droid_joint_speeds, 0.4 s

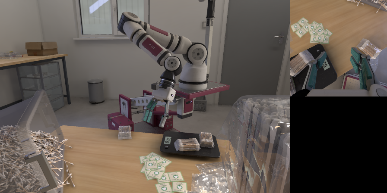R joints 118 65 69 140 -124 64 -71, 532 -413 95, 14 -51 -85, -96 -27 0, 71. Torso joints 256. Camera 1143 -848 429, -80 52 -29, 54 84 -1

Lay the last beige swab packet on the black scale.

[0.54, -0.18, -0.15, -0.09, 0.01, -0.91, -1.08, 0.41, 0.000]
